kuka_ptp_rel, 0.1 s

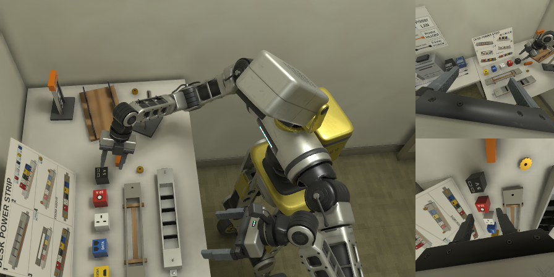R joints 26 29 -14 100 41 -92 126, 517 -245 144, 38 22 -90, -90 31 -31, 50. L joints 40 71 7 142 -90 79 10, 366 216 473, 74 -45 -50, -63 -72 -30, 110. Torso joints 487. Base. Camera 584 533 1450, -26 -48 -83, -92 39 6

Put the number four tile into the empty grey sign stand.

R: PTP_REL {A1 0.84, A2 1.65, A3 0.28, A4 -3.25, A5 0.93, A6 -0.21, A7 -3.58}
R: GRIP(47.1)
